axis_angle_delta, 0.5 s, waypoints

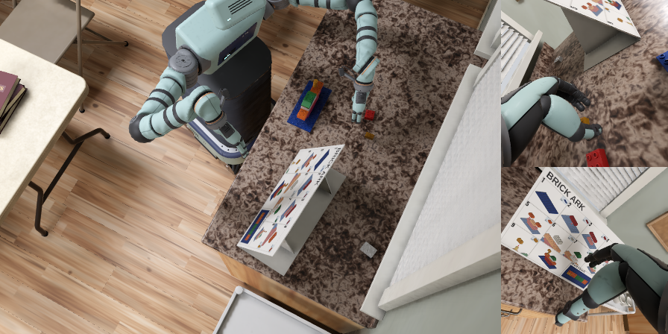R 476 -314 292, 0 0 -100, 100 0 0, 81, tips 13 -10 103, 18 89 104, 3 90 105. L 622 114 85, 0 -1 -100, -67 74 -1, 33, tips 12 -16 104, 18 -62 105, 3 -63 105. Base. Camera 1010 -648 1870, -27 19 -95, 69 73 -5

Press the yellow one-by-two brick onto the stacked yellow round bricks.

right position: 0.0 -0.1 0.0
left position: 7.9 0.3 -3.6; rotation: 0.03 0.01 -1.00 20.9; gripper: 3.4; thumb: 0.0 0.0 0.0; index: 0.0 0.0 0.0
base: 0.0 0.0 0.0
